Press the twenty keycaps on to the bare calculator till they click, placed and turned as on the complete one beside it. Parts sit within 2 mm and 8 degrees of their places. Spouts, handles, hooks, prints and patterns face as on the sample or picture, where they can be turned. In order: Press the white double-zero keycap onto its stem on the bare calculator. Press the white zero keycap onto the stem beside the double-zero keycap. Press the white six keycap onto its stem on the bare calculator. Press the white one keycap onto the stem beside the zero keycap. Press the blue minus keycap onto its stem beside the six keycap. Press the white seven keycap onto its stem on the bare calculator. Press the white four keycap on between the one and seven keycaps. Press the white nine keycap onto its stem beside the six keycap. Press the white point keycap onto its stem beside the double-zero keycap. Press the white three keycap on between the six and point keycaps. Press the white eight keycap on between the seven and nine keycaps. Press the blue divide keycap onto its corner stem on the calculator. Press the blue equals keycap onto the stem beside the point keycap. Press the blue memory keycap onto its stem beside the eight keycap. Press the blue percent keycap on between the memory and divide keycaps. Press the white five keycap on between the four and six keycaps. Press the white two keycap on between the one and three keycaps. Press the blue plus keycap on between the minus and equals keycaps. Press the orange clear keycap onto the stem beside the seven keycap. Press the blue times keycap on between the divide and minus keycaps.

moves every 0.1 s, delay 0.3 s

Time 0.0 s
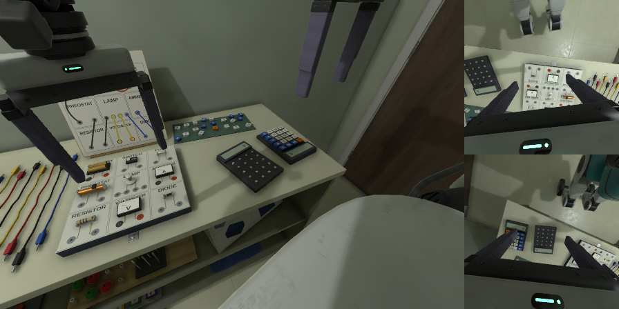C541 R543529338500600500421500438128e599488296 L448553308500600500421500438128e414497242 E462541

hold
B500500498
B501500493
B502500486
B503500478
R501500500 B504500471
L501500500 B506500464
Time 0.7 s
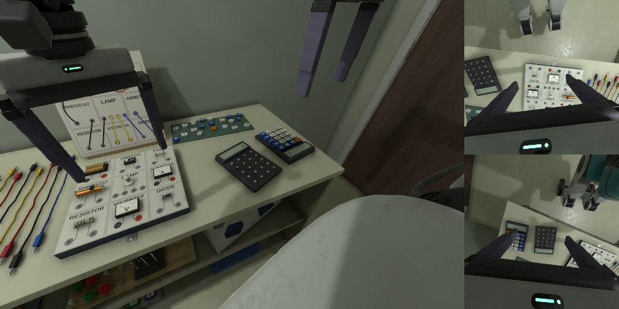C541 R543529338500600500421500438128e599488296 L448553308500600500421500438128e414497242 E462541

B507500458
B507500452
B507499447
L501500500 B508499442
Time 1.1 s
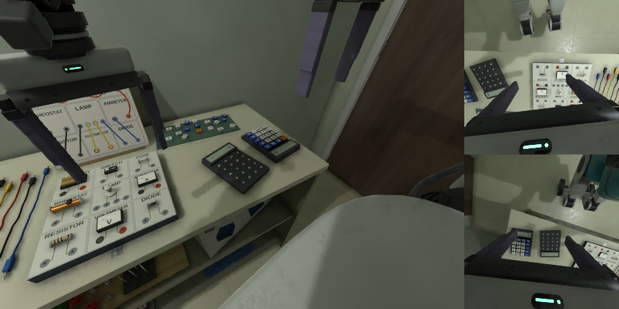C541 R543529338500600500421500438128e599488296 L448553308500600500421500438128e414497242 E462541

R501500500 L501500501 B509499437
B510500432
B511500428
B511499425
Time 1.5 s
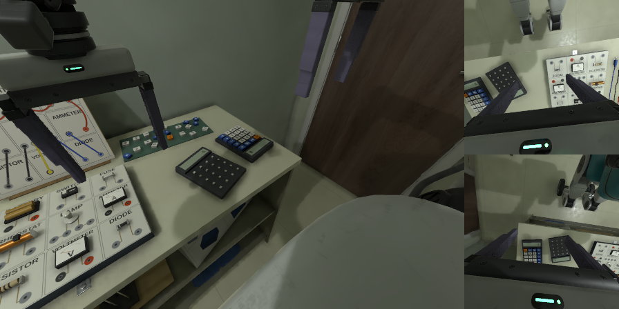C541 R543529338500600500421500438128e599489296 L448553308500600500421500438128e414497243 E462541

B511499423
B511499421
B512499420
B512499419
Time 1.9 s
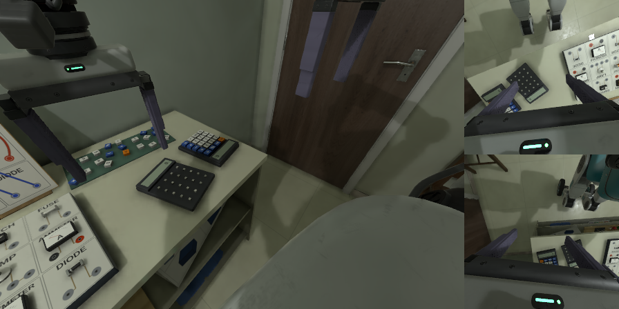C541 R543529338500600500421500438128e597489298 L448553308500600500421500438128e414497239 E462541

B512499419
B512499419
B511499420
B511499422
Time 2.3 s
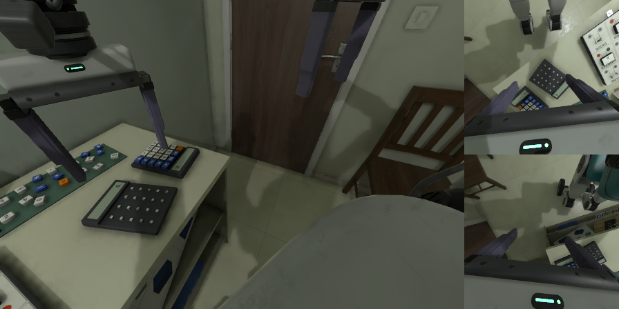C541 R543529338500600500421500438128e599489296 L448553308500600500421500438128e414497243 E462541

B511500425
B511500428
B510499432
B509499436
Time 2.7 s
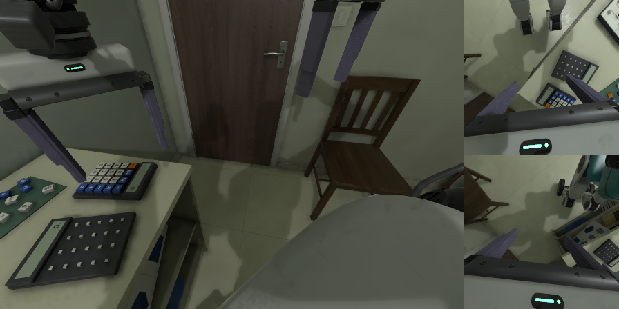C541 R543529338500600500421500438128e599489296 L448553308500600500421500438128e414497243 E462541

B508499440
B508500445
B507500451
B506500457
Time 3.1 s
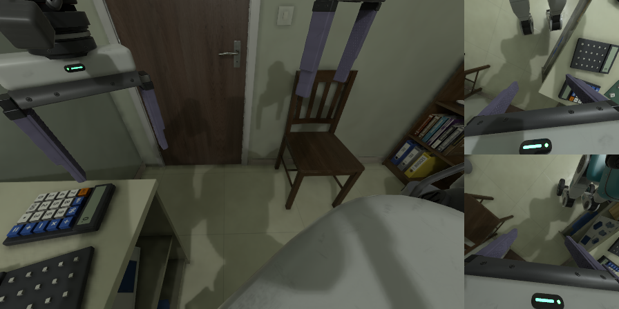C541 R543529338500600500421500438128e598489297 L448553308500600500421500438128e414497240 E462541

B505500463
B505500470
R499500500 L499500500 B504500477
B502500484
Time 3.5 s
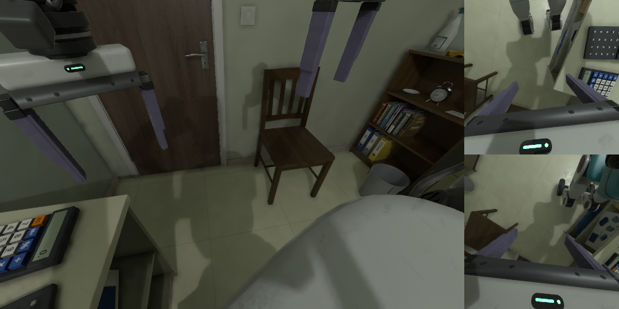C541 R543529338500600500421500438128e598489297 L448553308500600500421500438128e414497241 E462541

R499500500 L499500499 B501500491
hold
hold
hold
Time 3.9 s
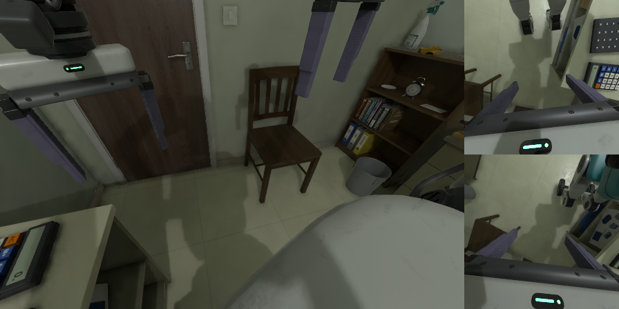C541 R543529338500600500421500438128e599488296 L448553308500600500421500438128e414497243 E462541

hold
hold
E510500
E532500
E562499
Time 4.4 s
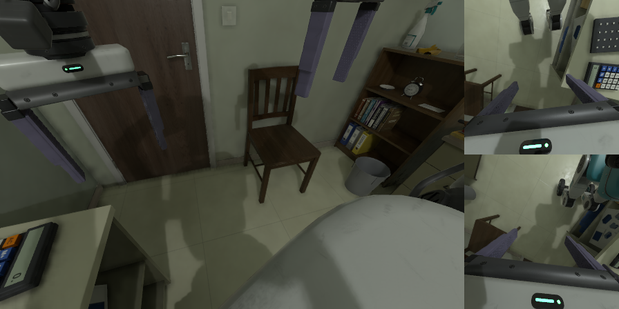C541 R543529338500600500421500438128e599488296 L448553308500600500421500438128e414497242 E462541

E592499
E619499
E639499
E652498
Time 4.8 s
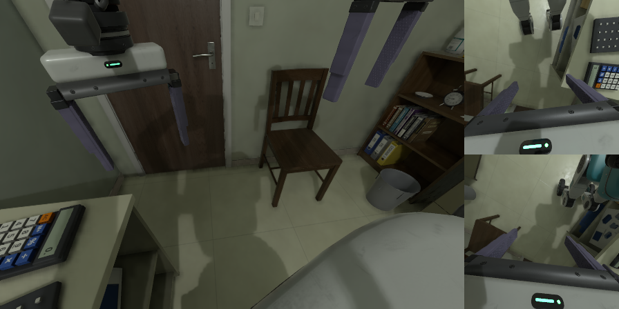C541 R566529325500600500409500457128e611488272 L467553317500600500410500457128e419497261 E475541

E656498
E651498
E638499
E616499
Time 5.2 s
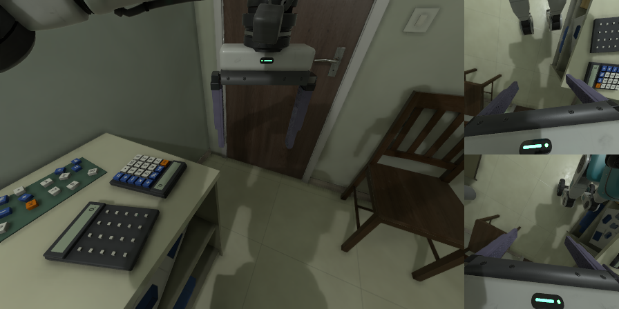C541 R609530265500600500402500520128e613489195 L525553318500600500402500520128e453497302 E512540

E588499
E555499
hold
hold
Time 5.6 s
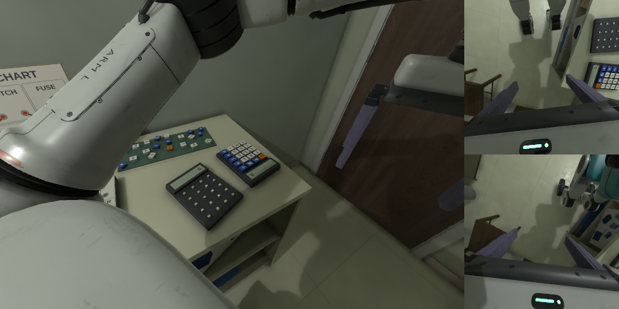C540 R612530202500600500427500568128e579489140 L567553291500600500427500568128e497497314 E543540

hold
hold
hold
hold
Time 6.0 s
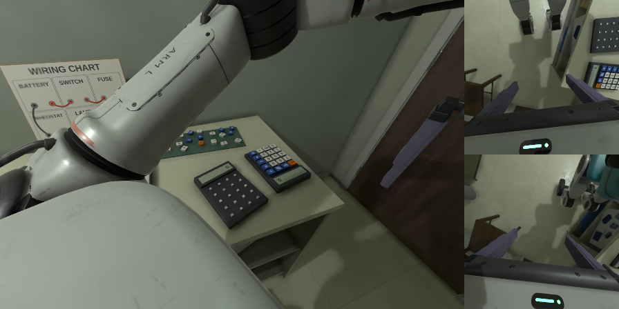C540 R609530191500600500434500575128e570489133 L573553284500600500433500575128e505498314 E549540

L497496505500500500460
L494493511500499500460
L488493521500498500460
L482496530500497500500
L478498538500496500500
L475500543500496500460
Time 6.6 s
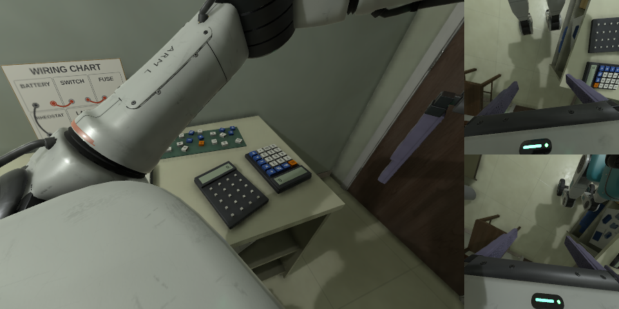C540 R609530191500600500434500575128e570489132 L572551286500600500433500574128e503497315 E549540

L474502545500496501460e469503524
L474504545500496501461e469504521
L474504544500495500500e469506520
L474505545500495500500e470508518
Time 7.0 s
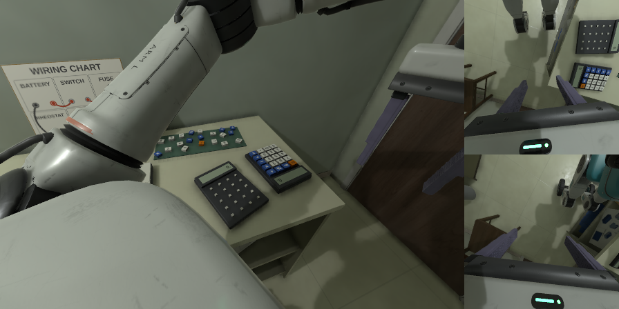C540 R609530191500600500434500575128e570489132 L561551305501600500429501570059e488498329 E549540

L474506545501496501500
L474506544501496501500
L474506544500496501500
L474507544500496500500
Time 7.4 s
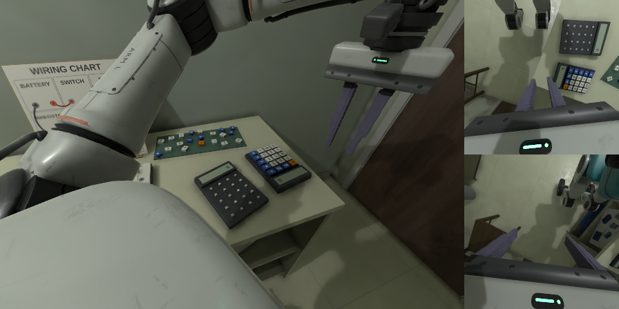C540 R609530191500600500434500575128e570489132 L550552322501600500424501565030e478501336 E549540

L475508545501496500500e476508508
L475508544501496501500e478507506
L475508544500496500500e481508506
L474509544500495500500
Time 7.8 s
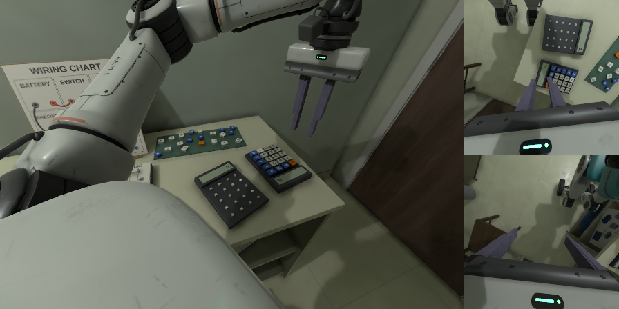C540 R609530191500600500434500575128e570489132 L539555342500600499421501561030e465506341 E549540

L474509544501495500500
L475509544501496500500
L475510544501496501500
L475511544501496501500
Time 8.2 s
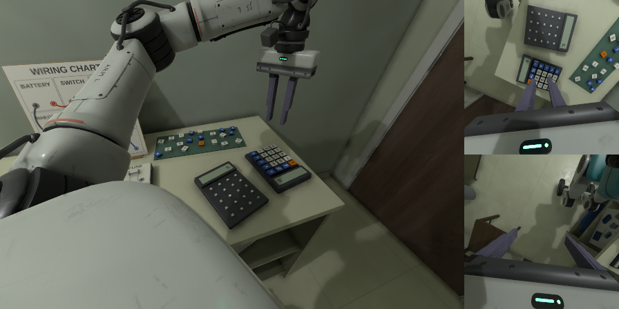C540 R609530191500600500434500575128e570489132 L526560364500600499416501554030e455511345 E549540

L475512543500496500500
L476514542500496500500
L479514538501496500500
L482514531
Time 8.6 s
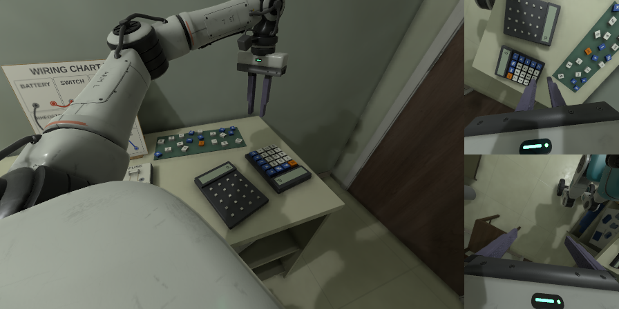C540 R609530191500600500434500575128e570489132 L516564382500600500413500550030e452514346 E549540

L488512521501498500500
L493510513
L497506506
hold
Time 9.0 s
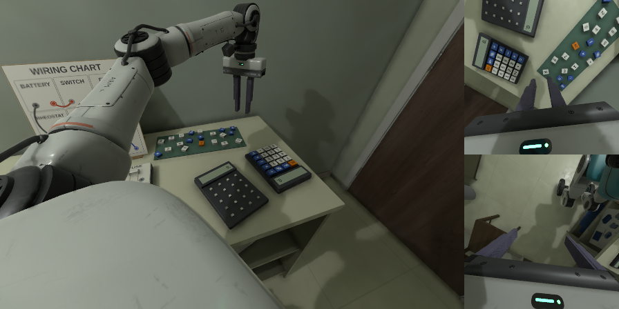C540 R609530191500600500434500575128e570489132 L505571399500600499411501545030e454519347 E549540

hold
hold
hold
L500506500501500500505
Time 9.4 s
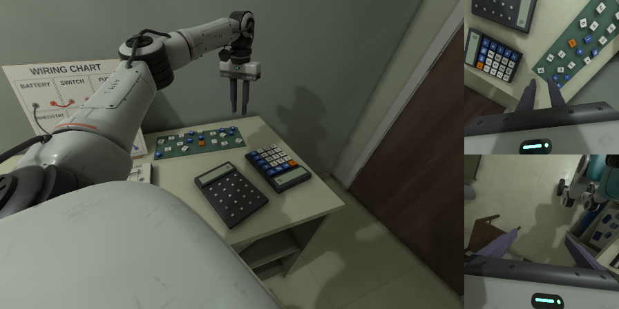C540 R609530191500600500434500575128e570489132 L504573402500600500410500544030e454519347 E549540

L501513500
L501521499501500499500e491505501
L500527499502500499500
L499534499503499499500
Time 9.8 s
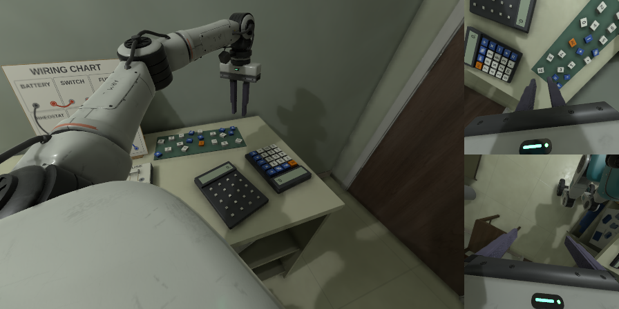C540 R609530191500600500434500575128e570489132 L504575402500600501410500544030e453520347 E549540

L500539499503499499500
L501537499502500498500
L501531499502500498500
L500522499502500499500
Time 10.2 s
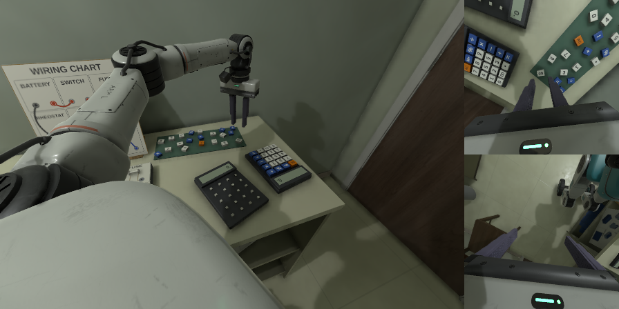C540 R609530191500600500434500575128e570489132 L504588401501600504410499543035e449523348 E549540

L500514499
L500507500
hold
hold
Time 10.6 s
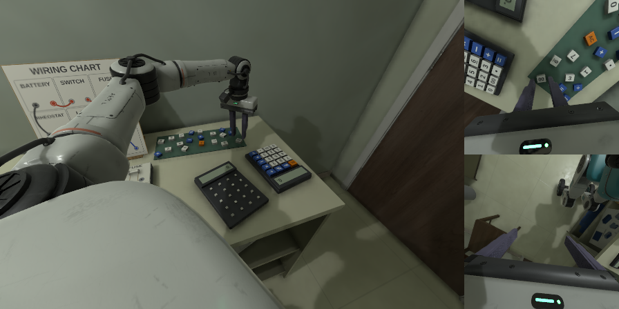C540 R609530191500600500434500575128e570489132 L504600401503600507410500543035e445529348 E549540

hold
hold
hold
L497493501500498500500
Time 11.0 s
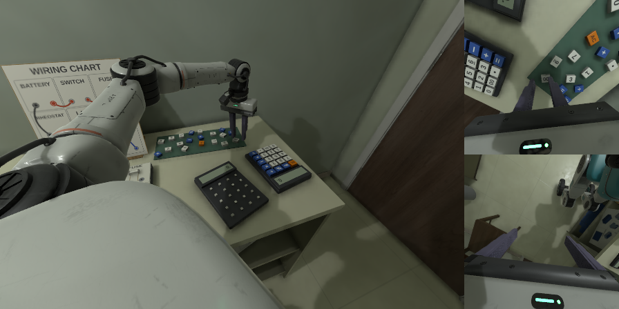C540 R609530191500600500434500575128e570489132 L504601401503600507410500543035e444529348 E549540

L493486502500495500500
L483482505499490500500
L472480509498483501500
L461481512497477501500
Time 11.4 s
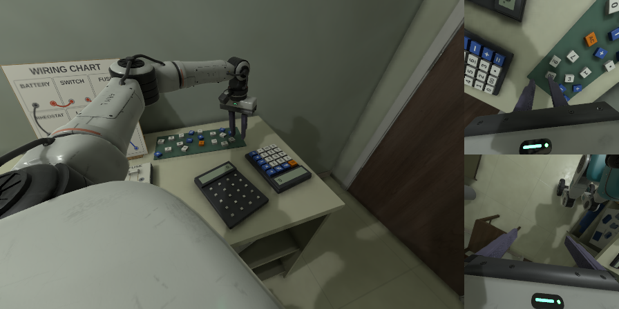C540 R609530191500600500434500575128e570489132 L503598401503600507408500540035e443528348 E549540

L454484514496473501500
L451489515496471500500
L452493515496471500500e490497497
L456499514497473500500
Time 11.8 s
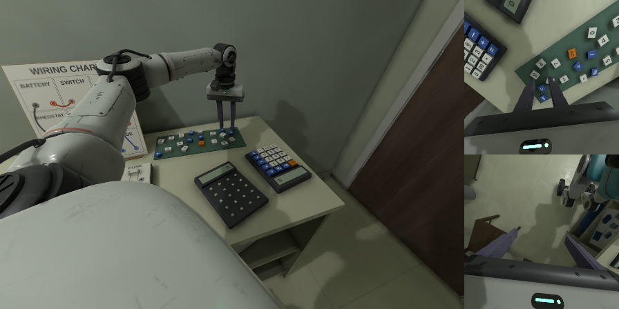C540 R609530191500600500434500575128e570489132 L486590406500600503400500508035e438527347 E549540

L464504511498478500500
L476510507498485500500
L487511505499492500500
L496507502
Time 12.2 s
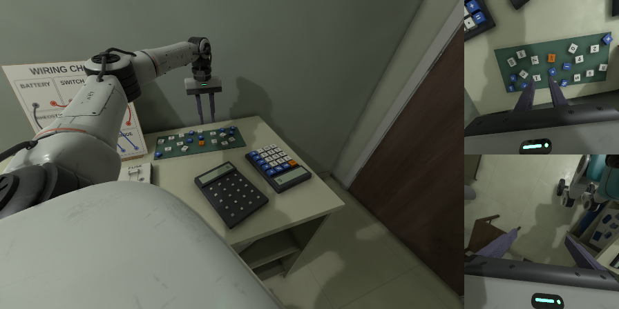C540 R609530191500600500434500575128e570489132 L467589412501600498405501468035e434527346 E549540

L499503500
hold
hold
L503494499500500500492
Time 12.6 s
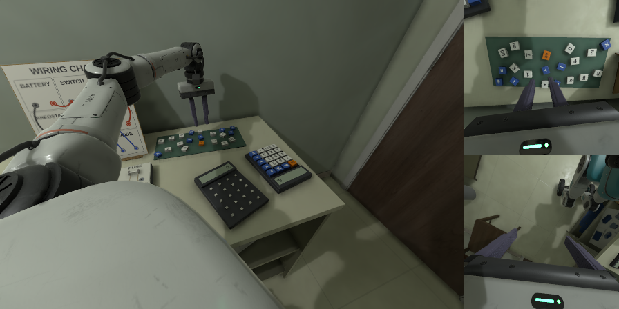C540 R609530191500600500434500575128e570489132 L464592413502600497408500461035e434528346 E549540

L507489498500499500500
L517489495500498501500
L527493492501497501500
L536500489501496500500
L541506487501495500500
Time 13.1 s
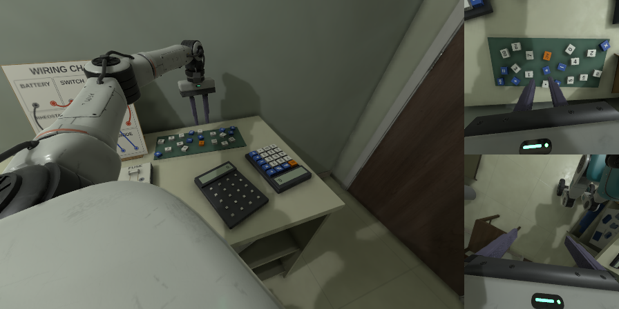C540 R609530191500600500434500575128e570489132 L465590413501600497408500460031e434527346 E549540

L542512486501495500500
L540516486501496500500
L533519489500497500500
L526520492500497500500
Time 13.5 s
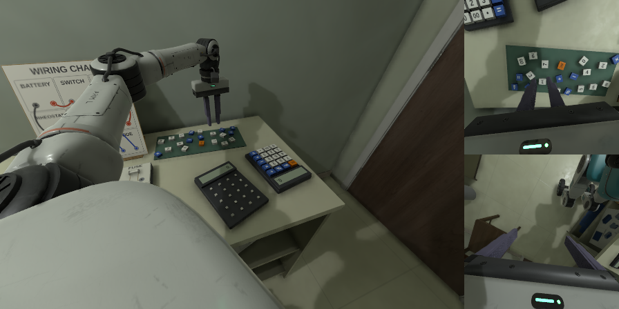C540 R609530191500600500434500575128e570489132 L480590408500600499411500455027e438527347 E549540

L515518495
L507514498e503501500
hold
L501501500
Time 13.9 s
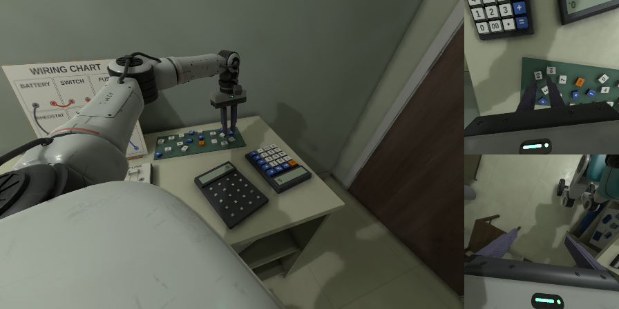C540 R609530191500600500434500575128e570489132 L495598403500600500414500450027e444528348 E549540

hold
hold
L500505500500499500500
L499509500500497500500
L499509500
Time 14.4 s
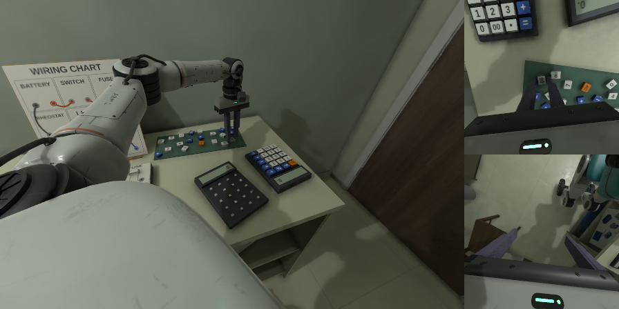C540 R609530191500600500434500575128e570489132 L497601403500600500414500449027e446529348 E549540

L500506500
L501503500
L500501500
hold
